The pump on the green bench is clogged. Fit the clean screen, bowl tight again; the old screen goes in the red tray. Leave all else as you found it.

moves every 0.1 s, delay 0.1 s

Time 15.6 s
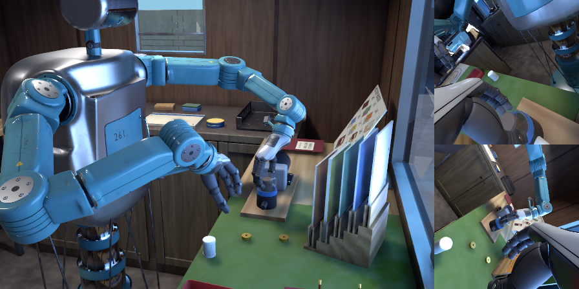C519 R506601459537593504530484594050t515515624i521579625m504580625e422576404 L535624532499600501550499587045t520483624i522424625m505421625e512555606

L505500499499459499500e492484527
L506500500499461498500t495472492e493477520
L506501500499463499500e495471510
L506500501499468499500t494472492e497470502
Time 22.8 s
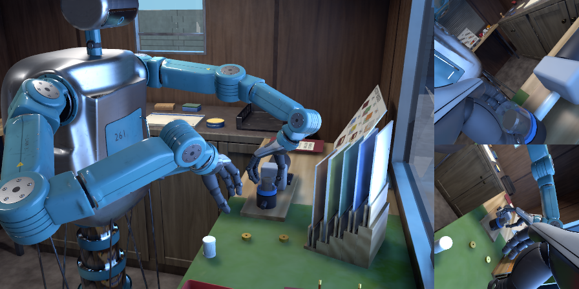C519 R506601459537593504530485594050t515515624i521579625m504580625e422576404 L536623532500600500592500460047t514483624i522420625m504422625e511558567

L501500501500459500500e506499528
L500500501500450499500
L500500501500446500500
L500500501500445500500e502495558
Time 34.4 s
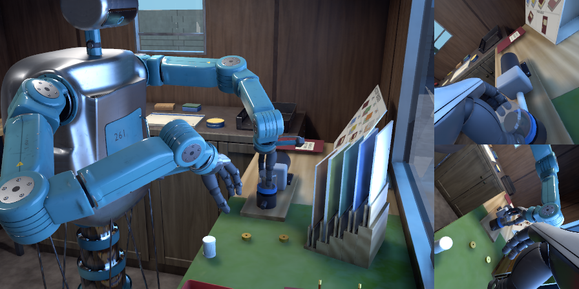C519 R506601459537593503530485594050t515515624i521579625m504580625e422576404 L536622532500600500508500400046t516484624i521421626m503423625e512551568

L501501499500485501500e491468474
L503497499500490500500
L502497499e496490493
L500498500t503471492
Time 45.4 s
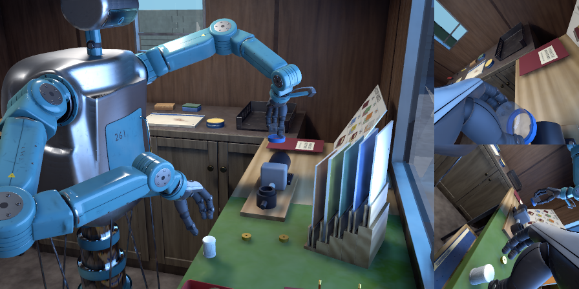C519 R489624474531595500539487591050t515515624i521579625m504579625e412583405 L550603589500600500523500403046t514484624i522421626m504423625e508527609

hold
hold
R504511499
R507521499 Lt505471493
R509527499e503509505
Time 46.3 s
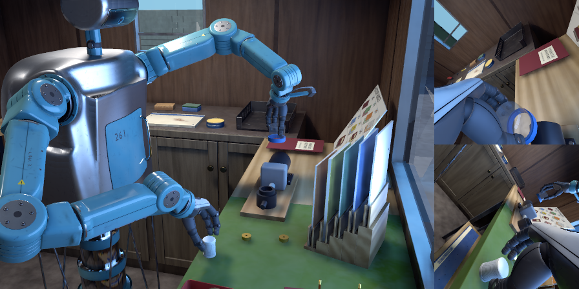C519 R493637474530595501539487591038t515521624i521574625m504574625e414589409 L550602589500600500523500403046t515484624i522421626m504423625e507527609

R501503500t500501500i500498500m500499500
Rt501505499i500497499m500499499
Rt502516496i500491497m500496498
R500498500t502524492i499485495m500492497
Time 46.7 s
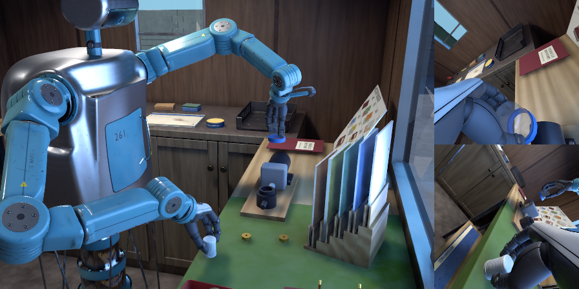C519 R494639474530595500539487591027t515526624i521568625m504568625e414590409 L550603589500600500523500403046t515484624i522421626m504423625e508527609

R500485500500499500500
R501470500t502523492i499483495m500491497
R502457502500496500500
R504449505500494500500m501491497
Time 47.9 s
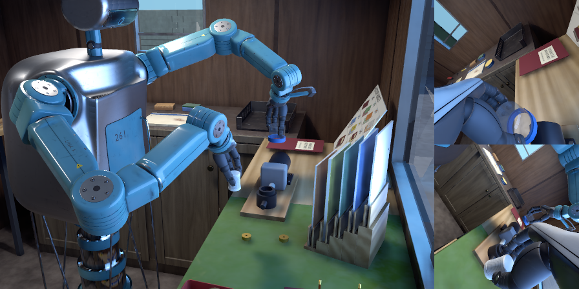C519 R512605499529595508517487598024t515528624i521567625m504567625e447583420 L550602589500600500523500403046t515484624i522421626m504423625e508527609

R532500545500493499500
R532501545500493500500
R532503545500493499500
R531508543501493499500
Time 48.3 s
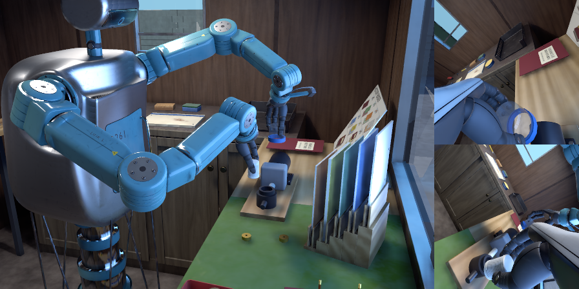C519 R527605520527596511505488599024t515528624i521567625m504567625e466580444 L550602589500600500523500403046t515484624i522421626m504423625e508527609

R526520536501495499500
R519530526
R511531514
R504525504
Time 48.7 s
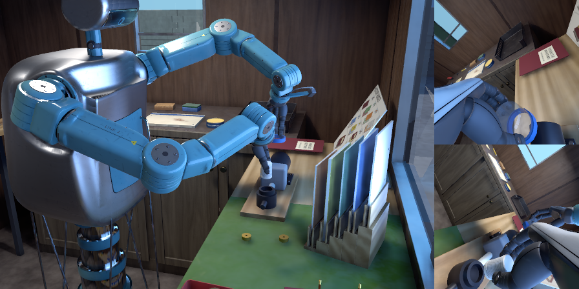C519 R536615532527595513500487599024t515528624i521567625m504567625e471581458 L550603589500600500523500403046t515484624i522421626m504423625e508527609

R501514499
R500505499
hold
hold
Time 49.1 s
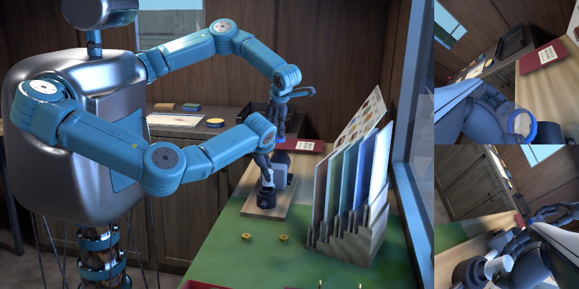C519 R536619532528595513500487599024t515528624i521567625m504567625e470583458 L550602589500600500523500403046t515484624i522421626m504423625e507527609

hold
R499502499499500501500
R498503499498500502500
R499504500
R500505500
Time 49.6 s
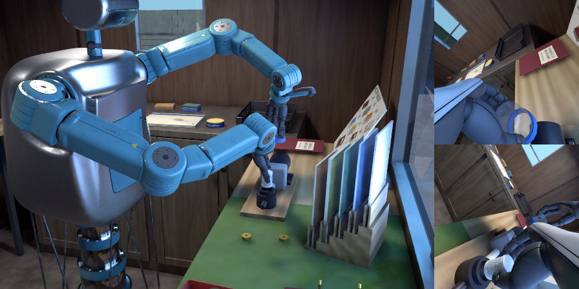C519 R535619532526596511500488599024t515528624i521567625m504567625e470583459 L550602589500600500523500403046t515484624i522421626m504423625e507527609

R500505500
R499505500
R499505500
R500505500
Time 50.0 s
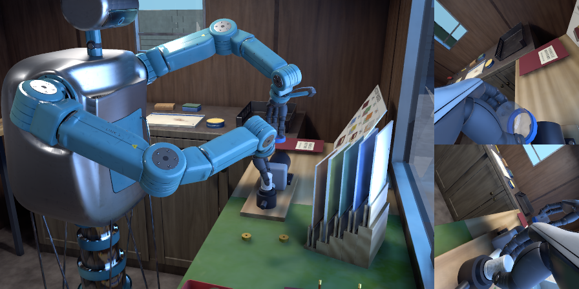C519 R535622532526596511500488599024t515528624i521567625m504567625e470584459 L550603589500600500523500403046t515484624i522421626m504423625e507527609

R501505500
R500505500
R500504500
R500504500
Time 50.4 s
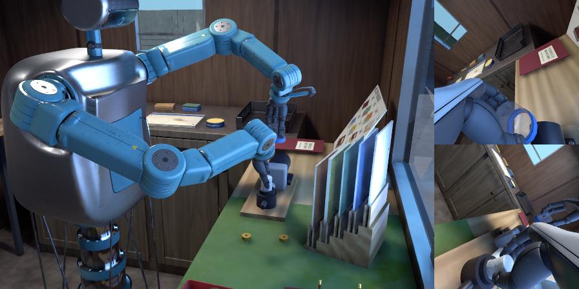C519 R535624532526596511500488599024t515528624i521567625m504567625e470584459 L550603589500600500523500403046t515484624i522421626m504423625e507527609

R500503500
hold
Lt502471492i498521495m501508498
hold
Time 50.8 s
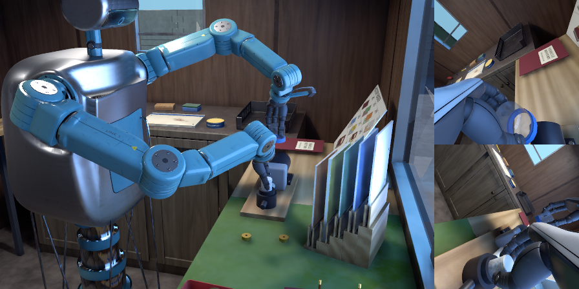C519 R535625532526596511500488599024t515528624i521567625m504567625e469585460 L550603589500600500523500403046t515484624i522421626m504423625e507527609

Rt502518495i499488497m500494499
Rt501506498i500496499m500498499
Rt500499500i500501500m500501500
Rt500499500i500501500
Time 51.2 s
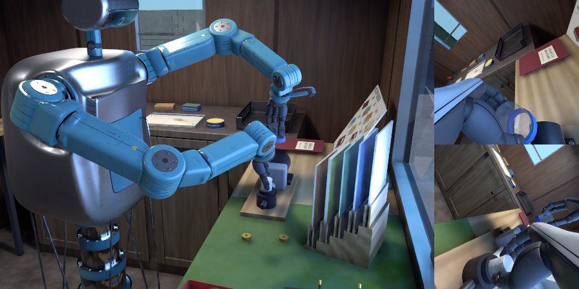C519 R535625532526596511500488599026t515526624i521568625m504568625e469585460 L550603589500600500523500403046t515484624i521421625m504423625e507527609

Rt500499500i500502500m500502500
Rt500498500i500502500m500502500
Rt500494500i500506500m500506500
Rt500489500i500510500m500510500
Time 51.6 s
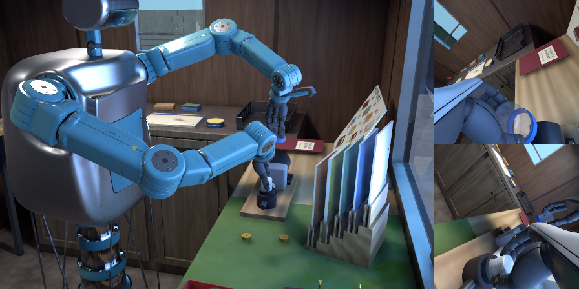C519 R535625532526596511500488599033t515523624i521571625m504571625e469585460 L550603589500600500523500403046t515484624i521421625m504423625e507527609

Ri500508500
hold
hold
hold
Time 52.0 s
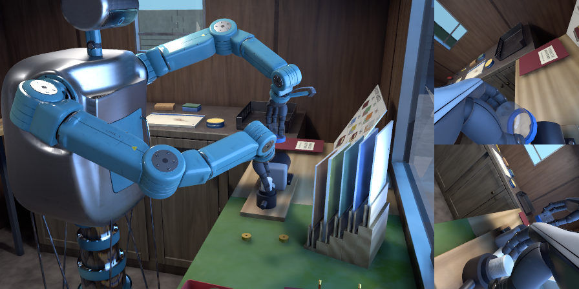C519 R535625532526596511500488599050t515514624i521579625m504579625e469585460 L550603589500600500523500403046t515484624i521421625m504423625e507527609

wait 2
L500500498
R500499500 L497500488
R500496500 L494501475
R500484499 L491501462
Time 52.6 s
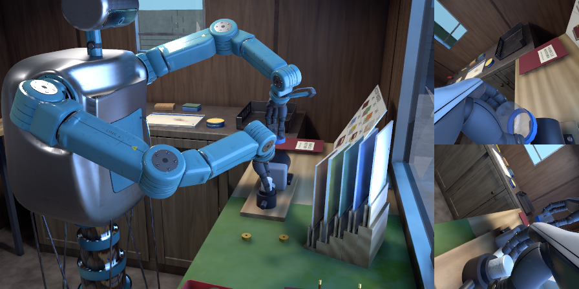C519 R535624532526596511500488599050t515514624i521579625m504579625e469585460 L549603586500600500523500403046t515484624i521421625m504423625e508527608

R499472498 L490502455e507499468
R495462490500503499500 L489502452e506499465
R491459480500505499500 L489501451e505501463
R487467466501505499500 L488501451
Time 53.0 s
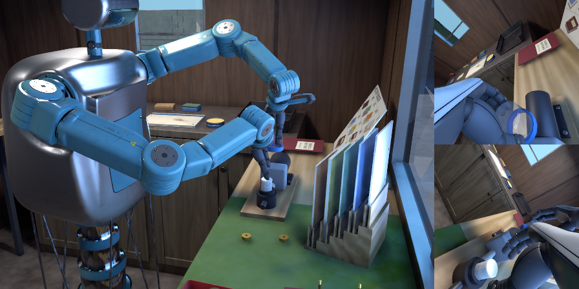C519 R534612529527596510503489599050t515514624i521579625m504579625e470581456 L545603567500600500523500403046t515484624i521421625m504423625e510527596

R483480456501505499500 L489502451
R481490450501506499500 L489503452
R481495449501506499500 L489503453
R481498449500505499500 L489506456e497509462
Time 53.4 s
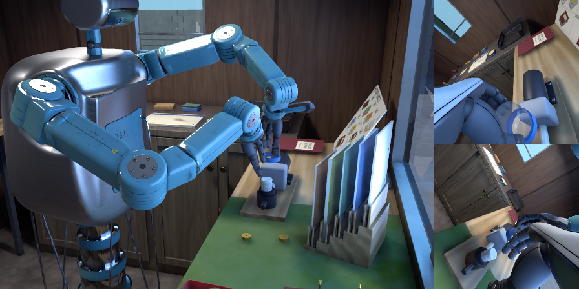C519 R526603508531595509512487598050t515514624i521579625m504579625e460581433 L539604544500600500523500403046t515484624i521421625m504423625e511531575

R481499449500505499500 L491509462e494507465
R481499448501506499500 L494512475e495506473
R481498448501506499500 L498513487
R482497449500505499500 L500509496
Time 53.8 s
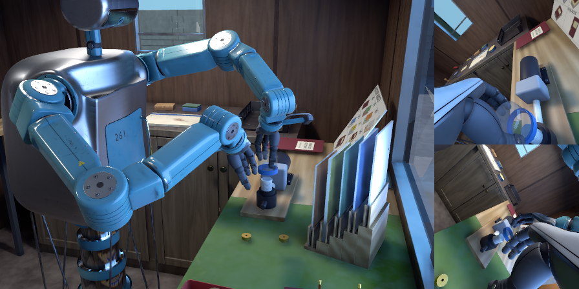C519 R517603485534594507520486597050t515514624i521579625m504579625e445581417 L536609532500600500523500403046t515484624i521421625m504423625e509534564

R482497450500505499500 L500504500
R483498452501505499500
R484498456501505499500 Lt501471493
R487499465500504499500
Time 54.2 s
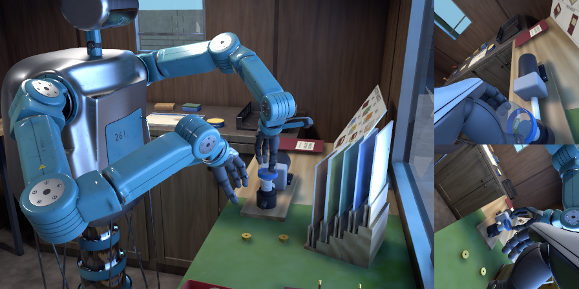C519 R509601465536593505527484595050t515514624i521579625m504579625e428578407 L536610532500600500523500403046t515484624i521421625m504423625e509535564

R491499476500503499500
R496500488
hold
hold
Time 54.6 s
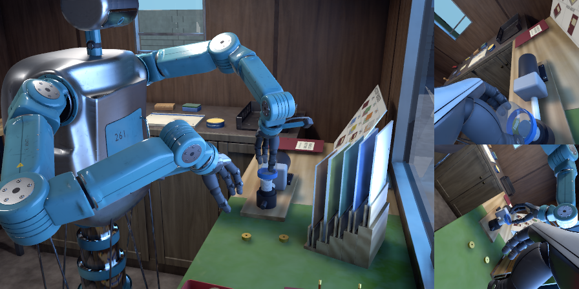C519 R507601459537593504529484594050t515514624i521579625m504579625e422577404 L536610532500600500523500403046t514484624i521422625m504423625e509535564

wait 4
Lt504471493i500520496
hold
hold
L500511500
L500522501e500509495
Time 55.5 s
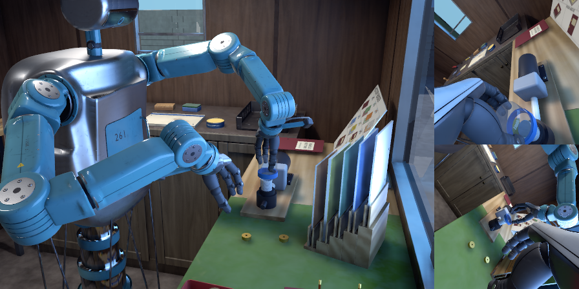C519 R507601459537593504529484594050t515514624i521579625m504579625e422577404 L536611532500600500523500403046t514484624i522422625m504423625e509535564

R500500500 L499525501
L499521500
L500516500
L500511500
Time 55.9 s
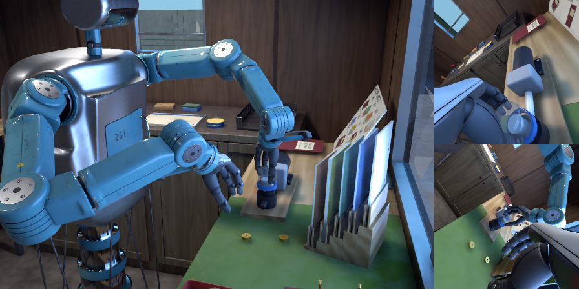C519 R507601459537593504529484594050t515514624i521579625m504579625e422577404 L536621532500600500523500403046t514484624i522422625m504423625e509541562

L500505500
hold
hold
L501501500500507500500
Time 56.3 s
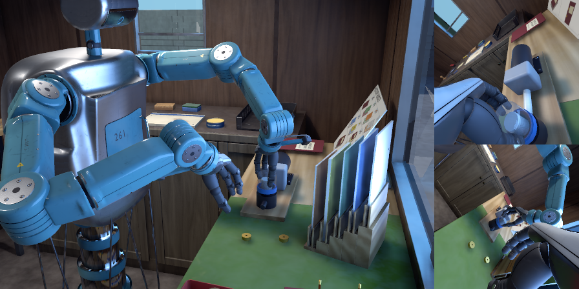C519 R507601459537593504529484594050t515514624i521579625m504579625e422577404 L535622532500600500523500403046t514484624i522422625m504423625e509542561

L502501500500516500500e502499505
L502501500500529500500e504499515
L502501501500541500500t505471493m500508498e506498522
L502502500500549500500e508503530
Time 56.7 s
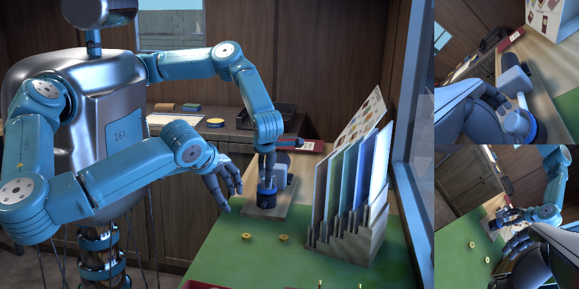C519 R507601459537593504529484594050t515514624i521579625m504579625e422577404 L536622532500600500493500400046t514484624i521422625m504423625e510541564

L502502500500552500500e508506536
L502501499499554500500
L502501499499555500500
L502501499500555499500
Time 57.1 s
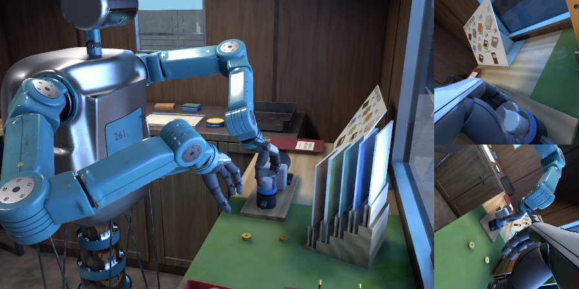C519 R507601459537593504529484594050t515514624i521579625m504579625e422577404 L536622533500600500426500433046t514484624i521422625m504423625e513541578

L502501499500555500500
L501501498500555500500
L501501498499555500500e494508552
Re501498499 L501501498499554500500
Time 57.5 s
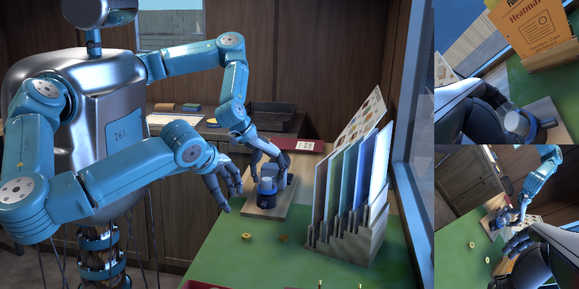C519 R507601459537593504529484594050t515514624i521579625m504579625e422577404 L536622533500600501400500506046t514484624i521422625m504423625e513537595

L500501498500553500500e489512545
L500502498500551500500
L499502499499548501500
L499502498499538500500
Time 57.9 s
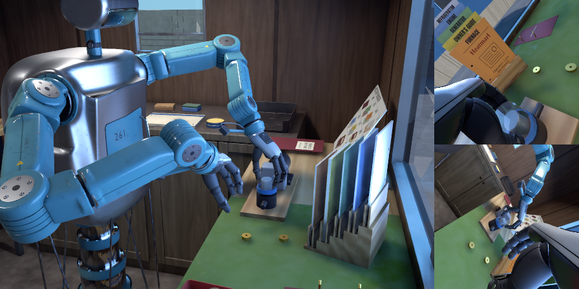C519 R507601459537593504529484594050t515514624i521579625m504579625e422576404 L536622533499600501437499578046t515484624i521422625m504424625e509538613

L498502498499526500500
L498501499500519500500
L499501499500517500500e501492491
L500502498500519500500
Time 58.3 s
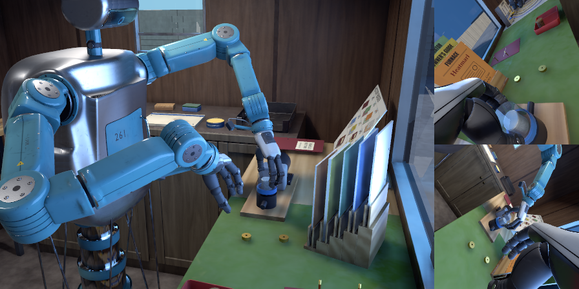C519 R507601459537593504530484594050t515514624i521579625m504579625e422576404 L536622533500600500465500594046t515484624i521422625m504424625e509531609

L499502498500523500500e501543521
L499501499500526501500
L499502499500530501500
L498502499500535501500
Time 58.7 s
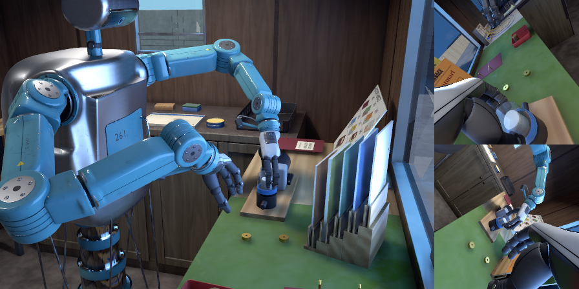C519 R507601459537593504529484594050t515514624i521579625m504579625e422576404 L537622532500600501501499600046t516485624i521422625m504424625e509547615

L498501500500537500500
L498502500500537501500
L498502500500542501500
L498502500500547500500e510510457
